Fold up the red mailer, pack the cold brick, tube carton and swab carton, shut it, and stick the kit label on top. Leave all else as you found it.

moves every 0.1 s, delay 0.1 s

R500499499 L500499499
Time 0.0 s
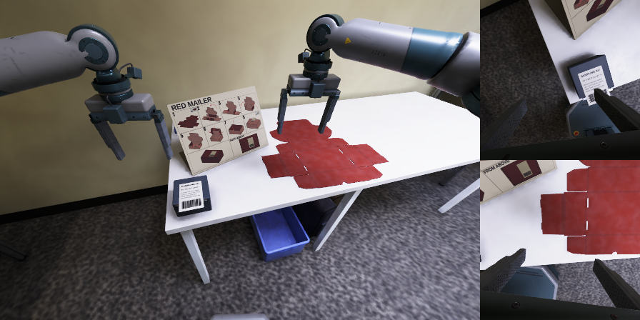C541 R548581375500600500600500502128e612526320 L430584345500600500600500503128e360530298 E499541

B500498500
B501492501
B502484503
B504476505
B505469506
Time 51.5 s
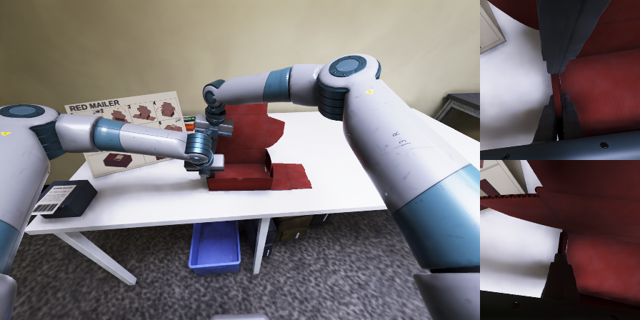C541 R468617387482598507598518501000e551533338 L468635377499589546600500502009e390552326 E499541

R502517499 L501499500500501500507
R502518499
L499500500
hold
hold
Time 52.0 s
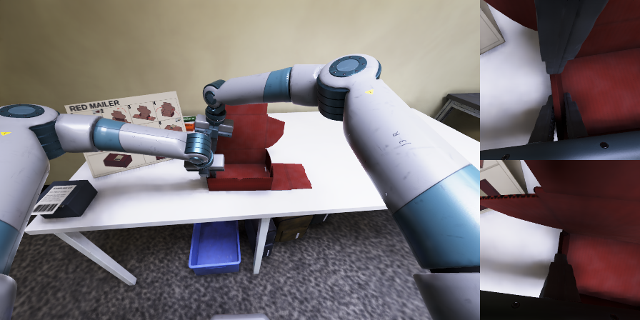C541 R468618387481598507598519501000e551533338 L468635377499588547600500501017e389552326 E499541

hold
hold
hold
hold
L499500500500500501484
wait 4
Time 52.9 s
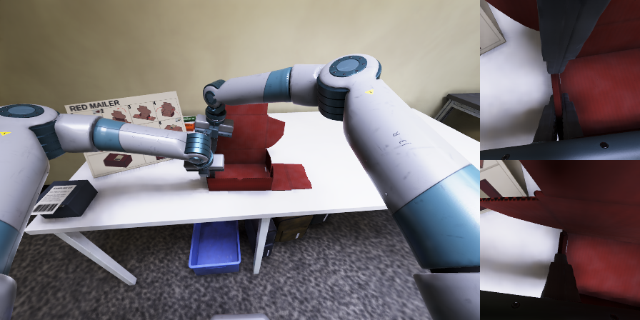C541 R468618387481598507598519501000e551533338 L468635377499588547600501501009e389551326 E499541

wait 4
L500501500500500500509
hold
hold
hold
L500500500
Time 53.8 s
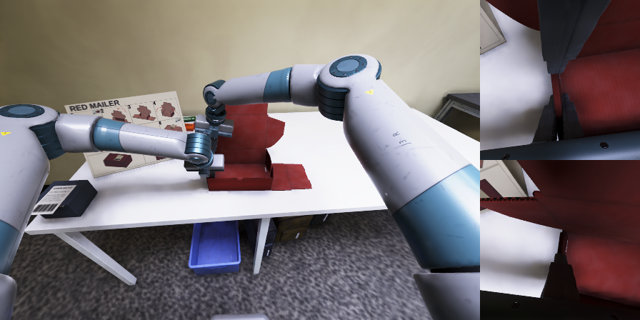C541 R468618387481598507598519501000e551533338 L468635377499588547600501501009e389552326 E499541

hold
L500500500500500500510
R501518499 L500500500500500500507
hold
R501518499
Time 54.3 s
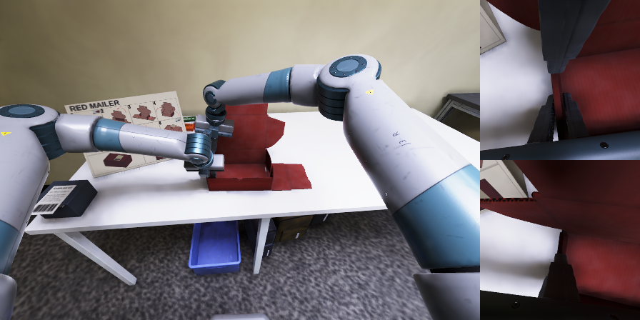C541 R468618387482598507598518501000e551533338 L468635377499588547600501501017e389552326 E499541

hold
hold
hold
hold
hold
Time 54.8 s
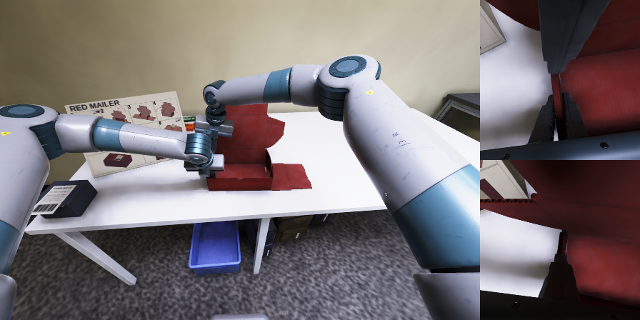C541 R468618387482598507598518501000e551533338 L468635377499588547600501501017e389552326 E499541

hold
hold
hold
hold
hold
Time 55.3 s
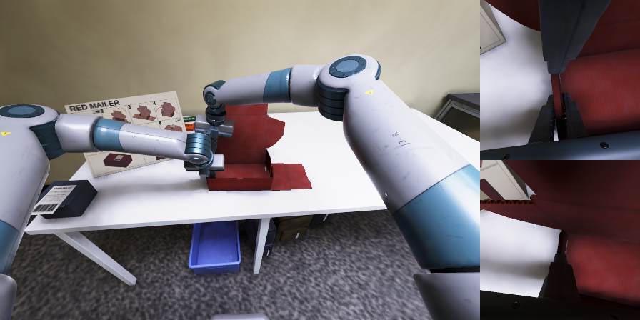C541 R468618387482598507598518501000e551533338 L468635377499588547600501501017e389552326 E499541

R501518499
hold
hold
hold
hold
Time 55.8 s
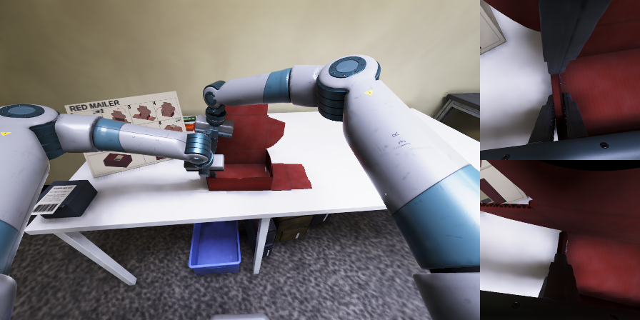C541 R468618387482598507598518501000e551533338 L468635377499588547600501501017e389552326 E499541

hold
hold
R501504499
R501494499
R501491499
hold
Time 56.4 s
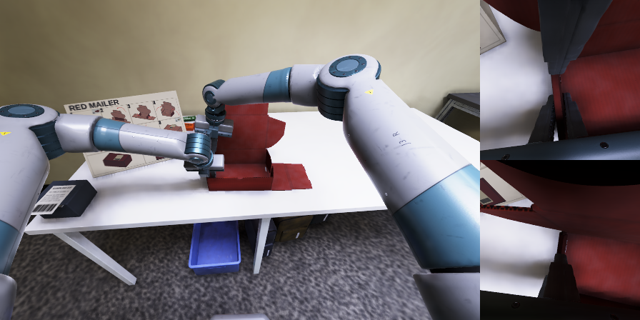C541 R469618386483598506598517501000e551533337 L468635376499589546600501501017e390551325 E499541

hold
hold
hold
hold
hold
hold
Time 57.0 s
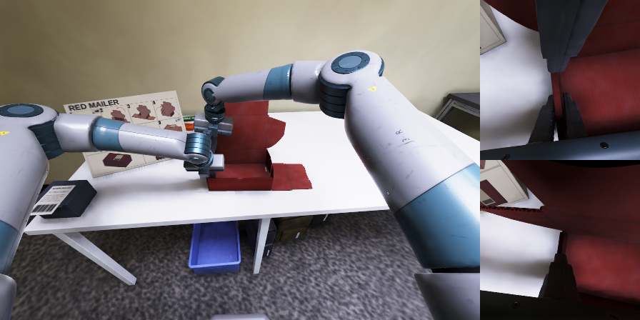C541 R469616386483598507599517502000e551531336 L468635376499588547600501501017e390551325 E499541

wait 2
R502494499 L501500499500500500484
R505488498
R523485495e519488498
R544486491499500499500e537484496
R562489491499500498500
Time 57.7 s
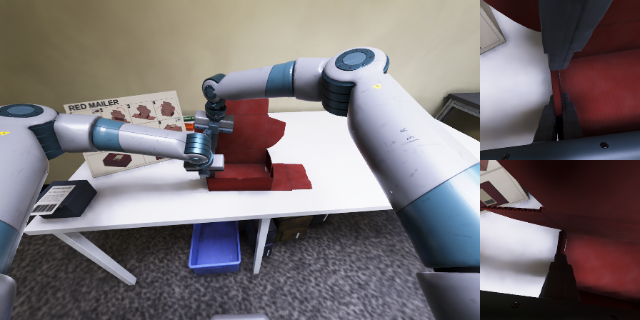C541 R471613385483598507599517502000e553529336 L468635376499588547600500501009e390551325 E499541

R568491491498500497500
R570495493e554495493
R570498495498500497500e552497491
R570500495498500497500e551498489
R569499496498499497500e549500487
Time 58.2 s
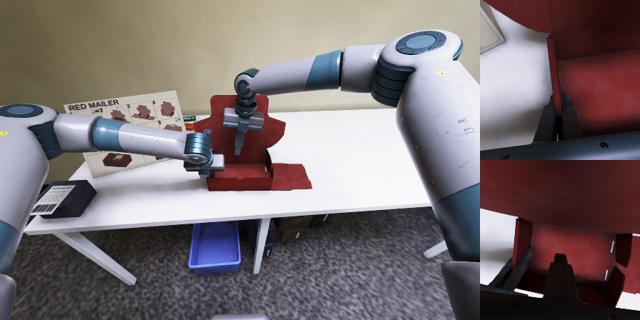C541 R498610382486599506599514501000e577523333 L468635376499588547600500501009e389551325 E499541

R569500495498500497500e548501486
R569500496498500497500e546501484
R569500496499500497500
R570500496499500497500
R569501496499500497500
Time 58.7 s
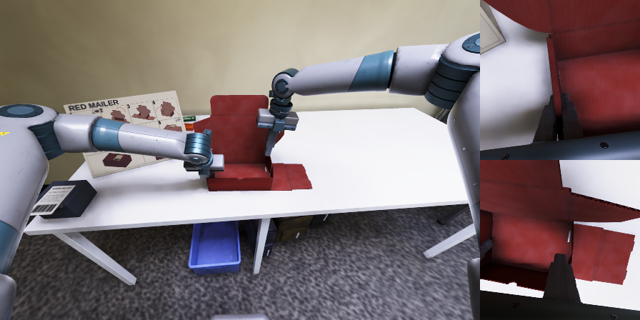C541 R527610381490599504599510501000e598522326 L468635376499588547600500501009e389551325 E499541

R568504496498500497500e538508482
R564514496498500497500e533511484
R560526497498500497500e529516487
R554539498499499496500e523522492
R549547499499499496500e518526496
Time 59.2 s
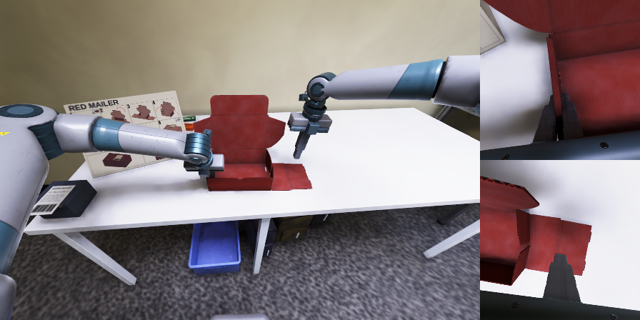C541 R555614380493600501600507501000e615526318 L468635376499588547600500501009e389551325 E499541

R544550499e515528498
R541549499499500497500
R529534500
R515518499
hold
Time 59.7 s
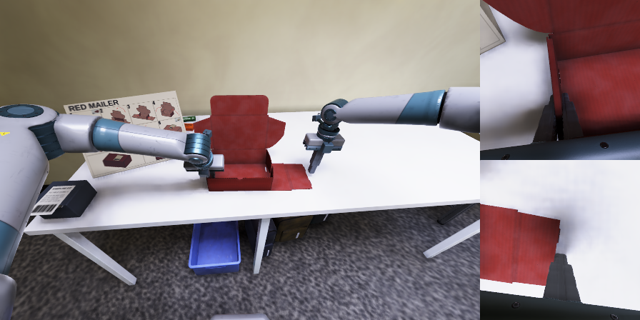C541 R574634380497600499600503502000e623537316 L467635376499588547600500501009e389551325 E499541

hold
hold
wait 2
R498498500
R497498500
hold
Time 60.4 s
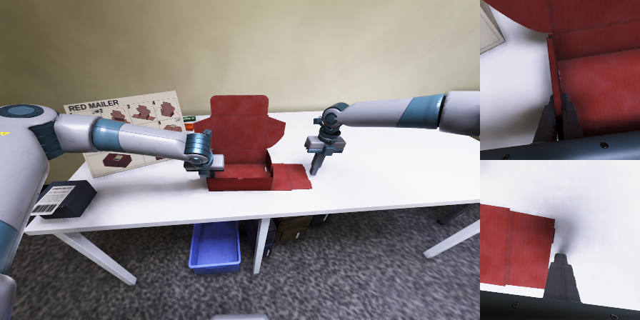C541 R575636380498600500600502502000e623538316 L468635376499588547600500501009e389551325 E499541

hold
hold
R499503499
R499507498500501499500e499511503
R499509498e500514503
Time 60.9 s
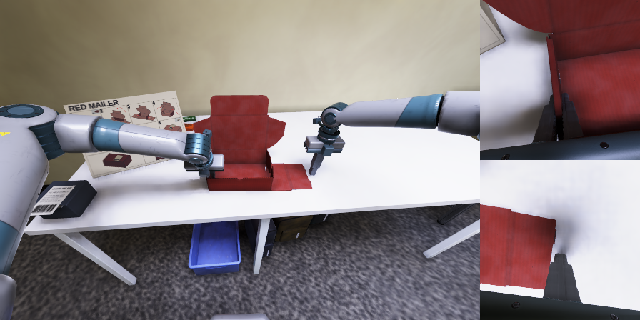C541 R575636380498600500600502502000e623538316 L468635376499588547600500501009e389551325 E499541

R498508498e500515503
R495504499e498509503
R492502499
R491500499
R491499499
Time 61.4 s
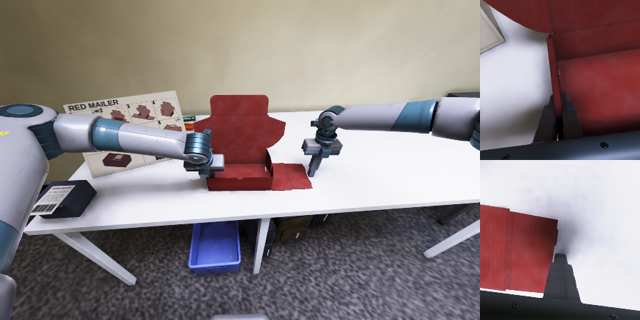C541 R573639380499600500600501501000e623541317 L467635376499588547600500501009e389551325 E499541

R494497499
R495495499
R495490499
R495486499
R494483499
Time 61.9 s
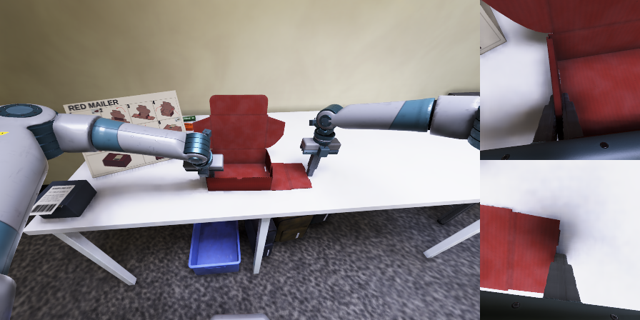C541 R572637380500600500600500501000e622541317 L467635376499588547600501501009e389551325 E499541

R492481499500499502500
R490480499500499508500
R486480499500500515513
R478481499500500521500e516508489
R467482498500500524514
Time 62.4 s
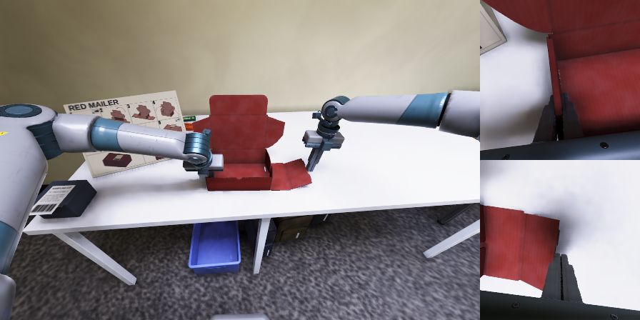C541 R570630380491600500600509501011e624539315 L466635376499588547600501502009e389551325 E499541

R458489498500499524500
R456500498500500523500 L505500500
R470509500500500519500
R481515499500500515500
R489520499500500510500
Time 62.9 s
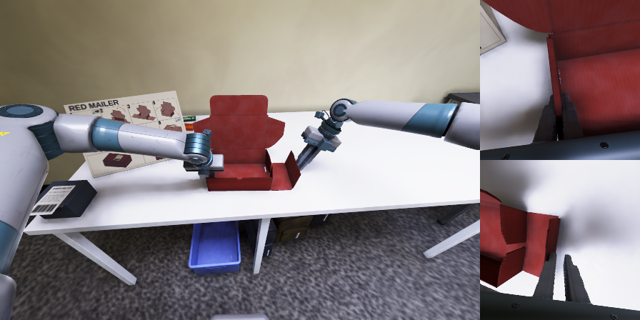C541 R556628380461592499592539501014e629546312 L467635376499588547600501501009e389551325 E499541

R493519499
R494507499
R492493499500500501509e496496503
R487480498
R481471498500500500510
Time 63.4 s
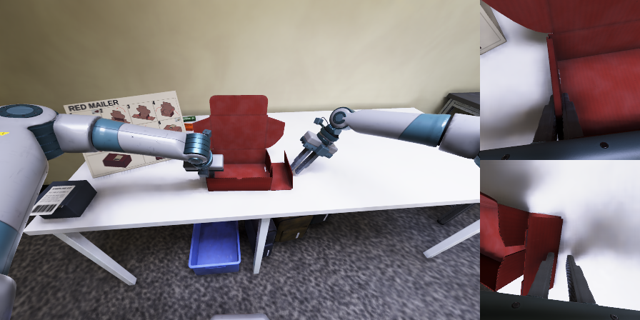C541 R553631380455589499589545501023e630551312 L467635376499588547600501502009e389551325 E499541

R475469498
R470470499500500500510
R466475499
R462481499501500500505e479486515
R461489498
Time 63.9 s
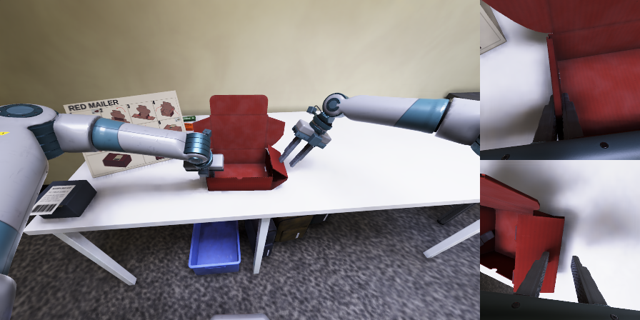C541 R542620380454589499589546501048e626545314 L467635376499588547600501502009e389551325 E499541

R461496498500500501500
R464500498500500500500
R468504499500500497500
R476508499500499490500
R484511499500500486497
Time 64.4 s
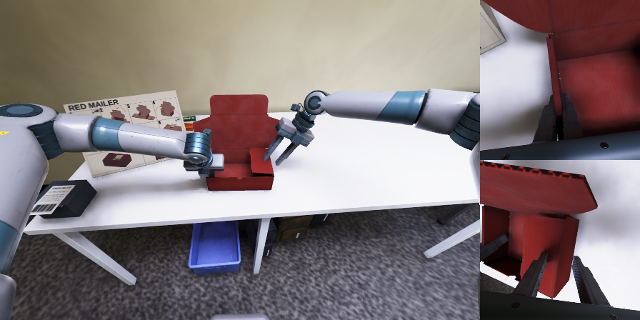C541 R527619380456590500590544501048e618542320 L467635376499588547600501502009e389551325 E499541

R492509499500500488500
hold
R500502499500500497500
R501501499
hold
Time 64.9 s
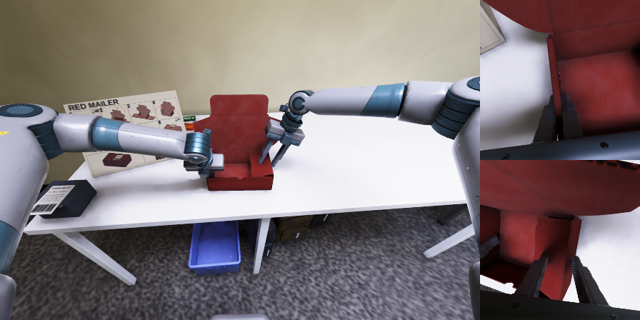C541 R524621380467594500594533501045e609538325 L467635376499588547600500502009e389551325 E499541

hold
hold
hold
R501506499504500493500
R501511499508501486500e479482507
R500514498513501482500e472474508
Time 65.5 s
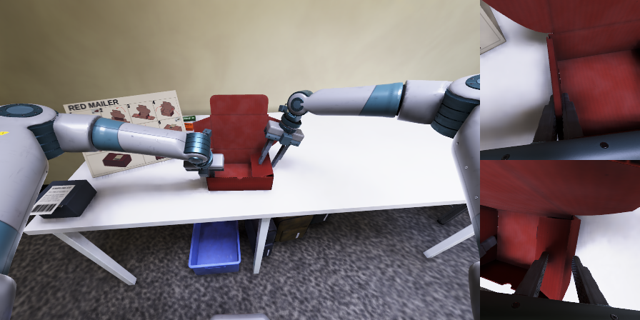C541 R524622380471596502596529502045e608537325 L467635376499588547600501502009e389551325 E499541

R500515497516502482500e470472507
R501516496518502484500
R503516495519503486500
R503514495519502489500e484495505
R503512495519502492496e492509506
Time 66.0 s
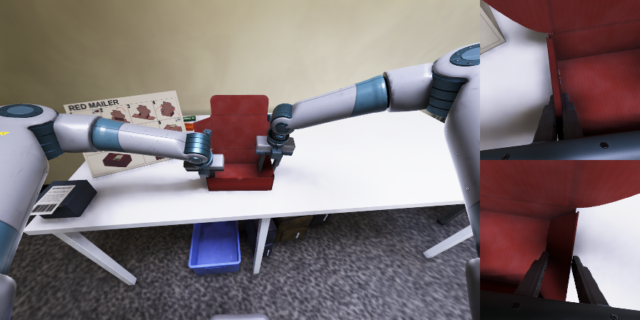C541 R525629378494596526600505502045e598526328 L468635376499588547600500501009e389551325 E499541

R503511495518502495500
R503508496516502497496
R505508497510501498500
R506507498505500499495
R508507499
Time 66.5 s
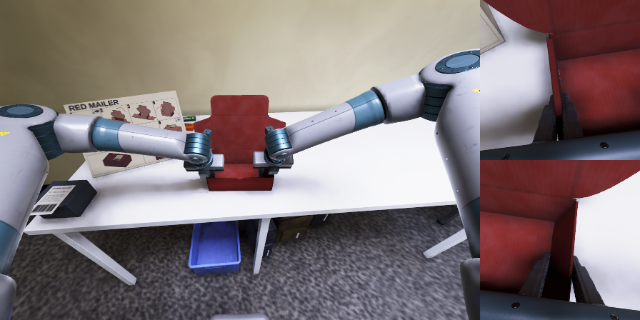C541 R525633377500588547600499501033e596529329 L468635376500588547600500501009e389551325 E499541

R508506499
R507505499
hold
hold
R503501500499500499488
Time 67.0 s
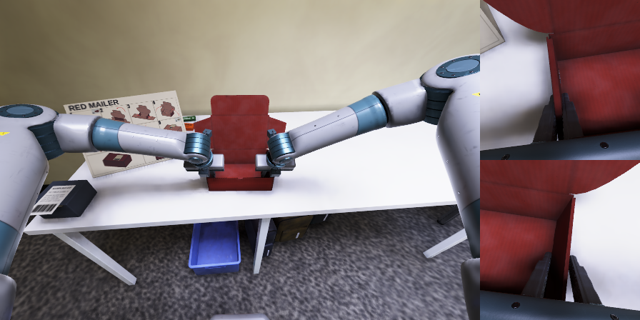C541 R527635377500588548600499501034e598531329 L468635376500588547600500501009e389551325 E499541

hold
hold
R503499499
R503499499500501499492
hold
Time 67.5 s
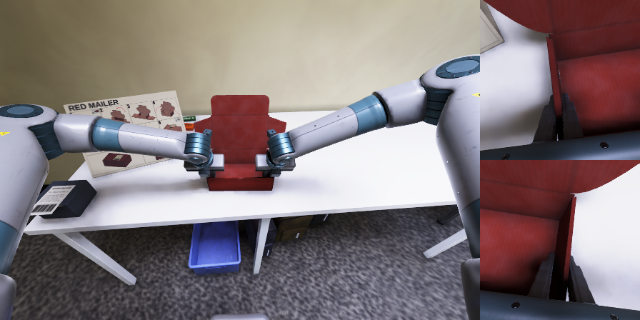C541 R527635377500588547600499501017e598531329 L468635376500588547600500501009e389551325 E499541

hold
hold
hold
hold
L498499499500500501527
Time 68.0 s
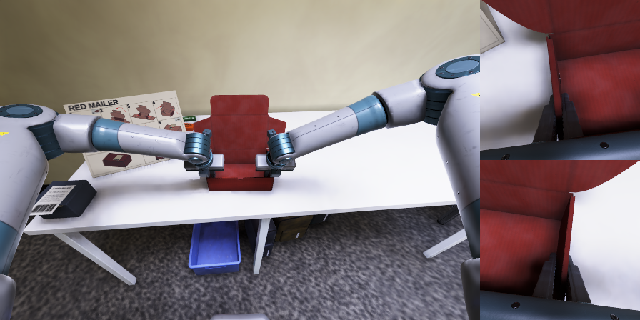C541 R527635377500588547600499501015e598531329 L468635376500588547600500501009e389551325 E499541

hold
hold
hold
L501493499
L501474499
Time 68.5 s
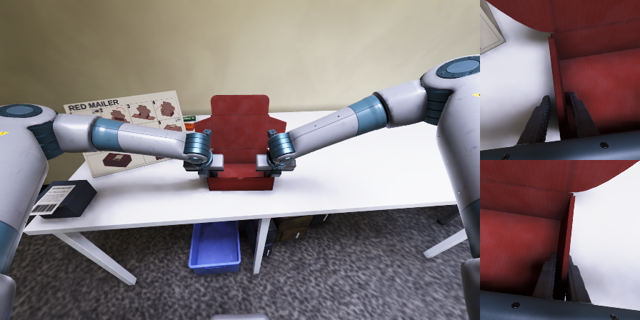C541 R528635377501588547600499501015e598531329 L467635376499589547600501501036e389551325 E499541

L501454499499500500500e498471496
L501441498495500498500e496464493
L506440499491500496500e499465494
L518449503489501495500e510472500
L533461509488501495500
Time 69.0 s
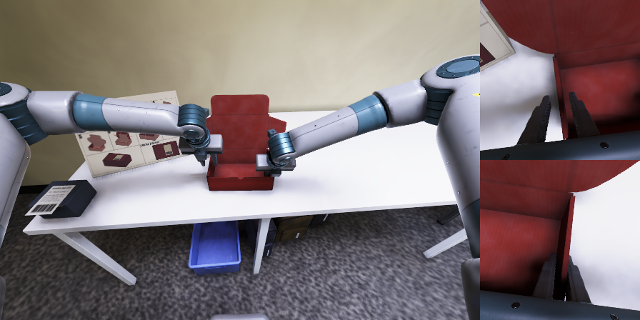C541 R528635377501588547600499501015e598531329 L468618376501590543600499501036e388540323 E499541

L548476514488501495500
L556487517488501495485
L561495516488501495500
L562498514489501494484
L563501510489501494500e560512518
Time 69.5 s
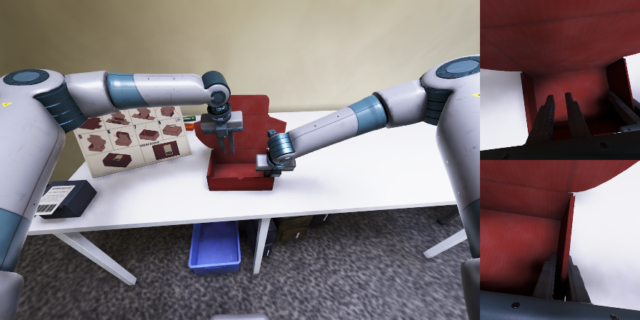C541 R528635377501588547600499501015e598531329 L489608382509597523600491500008e404537329 E499541

L564503507490501494494e561513515
L564504505490501495500e564514512
L563507505492501496500e563517508
L560515504495501497500e563519506
L552522503e554521503
